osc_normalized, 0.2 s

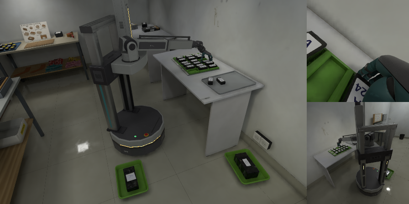R 630 598 762, -1 0 -100, 80 60 -1, 88, tips 15 -4 122, 21 100 120, 4 98 123, -13 98 119, -28 94 102. Base. Camera 828 -1374 1587, -33 75 -57, 93 35 -8

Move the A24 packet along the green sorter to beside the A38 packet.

[0.000, 0.000, 0.000, 0.000, 0.000, 0.000, -0.95, 0.001, -0.015, -0.001, 0.000, 0.007, 0.000, 0.000, 0.014, 0.000, 0.000, 0.015, -0.001, 0.000, 0.013, -0.007, 0.000, 0.000, 0.000]
